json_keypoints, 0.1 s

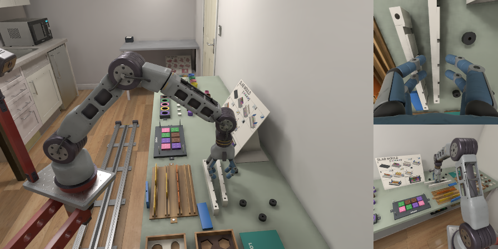R 505 -601 48, 0 0 -100, 37 -93 0, 38, tips 18 -27 147, 18 27 146, -18 28 146, -18 -28 146. Base. Camera -228 -739 708, 80 32 -50, 36 -93 -1
{"arm": {"points": [504.6, -601.0, 167.6, 494.4, -573.8, 47.6, 515.7, -627.6, 47.5], "thumb": [18.3, -26.5, 146.5], "index": [18.4, 27.3, 146.4], "middle": [-18.4, 27.9, 146.2], "ring": [-18.4, -28.1, 146.3]}, "base": [0.0, 0.0, 0.000]}

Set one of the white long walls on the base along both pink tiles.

{"arm": {"points": [504.6, -601.0, 154.6, 496.1, -577.9, 34.6, 514.1, -623.5, 34.6], "thumb": [18.3, -24.5, 146.5], "index": [18.4, 23.3, 146.4], "middle": [-18.4, 23.9, 146.2], "ring": [-18.4, -24.1, 146.3]}, "base": [0.1, 0.1, 0.000]}
